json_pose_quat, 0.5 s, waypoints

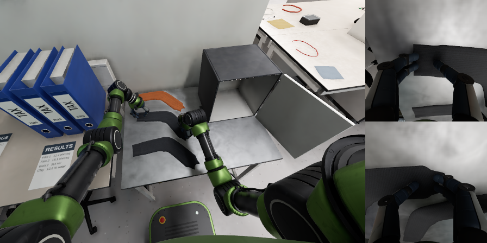R 543 -104 837, 0 0 -100, -88 -48 0, 29, tips 0 -24 145, 12 23 146, -12 23 146. L 721 153 838, 0 0 -100, -11 -99 0, 29, tips 0 24 145, 12 -23 146, -12 -23 146. Base. Head -10 55. Camera 105 -12 1595, 56 -10 -82, -17 -98 0
{"right": {"position": [0.543, -0.104, 0.837], "rotation": [0.002, 0.861, -0.509, 0.000], "gripper": 0.029, "thumb": [0.000, -0.024, 0.145], "index": [0.012, 0.023, 0.146], "middle": [-0.012, 0.023, 0.146]}, "left": {"position": [0.721, 0.153, 0.838], "rotation": [0.000, -0.998, 0.055, -0.001], "gripper": 0.029, "thumb": [0.000, 0.024, 0.145], "index": [0.012, -0.023, 0.146], "middle": [-0.012, -0.023, 0.146]}, "base": [0.000, 0.000, 0.000], "head": [-0.174, 0.961]}

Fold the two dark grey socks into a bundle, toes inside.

{"right": {"position": [0.545, -0.103, 0.833], "rotation": [0.002, 0.861, -0.509, -0.001], "gripper": 0.020, "thumb": [0.000, -0.019, 0.145], "index": [0.012, 0.019, 0.146], "middle": [-0.012, 0.019, 0.146]}, "left": {"position": [0.720, 0.151, 0.834], "rotation": [0.000, -0.998, 0.055, 0.001], "gripper": 0.021, "thumb": [0.000, 0.020, 0.145], "index": [0.012, -0.019, 0.146], "middle": [-0.012, -0.019, 0.146]}}
